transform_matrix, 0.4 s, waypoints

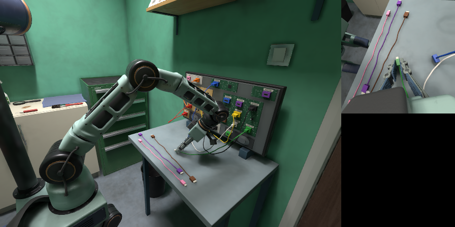R 494 -71 30, -22 53 -82, 93 38 -1, 12. Base. Camera -14 -516 488, 65 67 -37, 72 -69 2
matrix: -0.307 0.926 -0.221 0.494 0.760 0.378 0.528 -0.071 0.572 -0.006 -0.820 0.030; gripper: 0.012
base: 0.000 0.000 0.000

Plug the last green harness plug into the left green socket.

matrix: 0.071 0.996 0.047 0.516 0.820 -0.085 0.566 -0.098 0.568 -0.002 -0.823 0.088; gripper: 0.000
